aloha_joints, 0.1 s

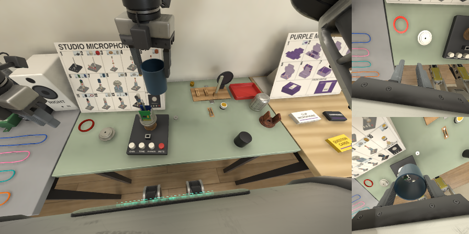R joints 109 10 -90 87 -72 94 -85, 413 23 279, 0 0 -100, -30 -95 0, 67. L joints 108 83 -102 125 95 -94 27, 330 340 191, 0 0 -100, -26 -97 0, 30. Torso joints 373. Base. Head -6 55. Camera 112 -8 475, 57 -6 -82, -11 -99 0
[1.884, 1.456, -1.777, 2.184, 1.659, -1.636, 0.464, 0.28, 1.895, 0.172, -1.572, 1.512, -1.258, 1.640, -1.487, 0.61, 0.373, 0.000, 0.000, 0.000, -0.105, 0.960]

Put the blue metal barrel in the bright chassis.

[1.883, 1.456, -1.778, 2.186, 1.656, -1.634, 0.465, 0.28, 1.886, 0.054, -1.580, 1.469, -1.257, 1.607, -1.568, 0.52, 0.374, 0.000, 0.000, 0.000, -0.105, 0.960]
